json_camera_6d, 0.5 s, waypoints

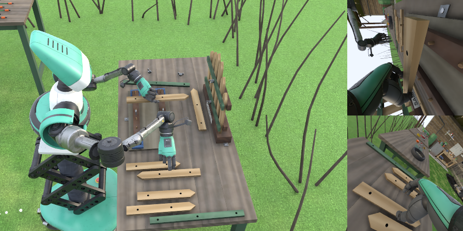R -14 216 1625, -2 71 70, 10 70 -71, 54, tips 15 12 125, 23 81 126, 7 81 125, -10 40 66, -22 39 59. L -95 -99 1948, 78 38 50, -11 -70 70, 22, tips 14 -21 124, 15 -73 126, 6 -45 63, -10 -43 56, -22 -42 51. Base. Camera 1405, 2 -71 -70
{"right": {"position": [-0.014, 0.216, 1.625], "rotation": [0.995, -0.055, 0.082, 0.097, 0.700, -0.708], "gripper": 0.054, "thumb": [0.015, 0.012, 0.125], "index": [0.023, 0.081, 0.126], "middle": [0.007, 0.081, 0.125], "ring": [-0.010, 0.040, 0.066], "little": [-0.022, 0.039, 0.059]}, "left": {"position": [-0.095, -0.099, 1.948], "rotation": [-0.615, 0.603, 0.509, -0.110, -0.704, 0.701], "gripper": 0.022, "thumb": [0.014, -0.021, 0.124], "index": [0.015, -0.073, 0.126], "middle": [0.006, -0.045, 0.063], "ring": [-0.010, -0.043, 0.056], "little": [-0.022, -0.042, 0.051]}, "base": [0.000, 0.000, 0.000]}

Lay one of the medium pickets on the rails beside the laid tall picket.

{"right": {"position": [-0.014, 0.215, 1.625], "rotation": [0.995, -0.056, 0.082, 0.098, 0.700, -0.708], "gripper": 0.054, "thumb": [0.015, 0.012, 0.125], "index": [0.023, 0.081, 0.126], "middle": [0.007, 0.081, 0.125], "ring": [-0.010, 0.040, 0.066], "little": [-0.022, 0.039, 0.059]}, "left": {"position": [-0.096, -0.061, 1.959], "rotation": [-0.615, 0.603, 0.508, -0.106, -0.702, 0.705], "gripper": 0.008, "thumb": [0.015, -0.036, 0.121], "index": [0.017, -0.059, 0.122], "middle": [0.006, -0.045, 0.063], "ring": [-0.010, -0.043, 0.056], "little": [-0.022, -0.042, 0.051]}, "base": [0.000, 0.000, 0.000]}
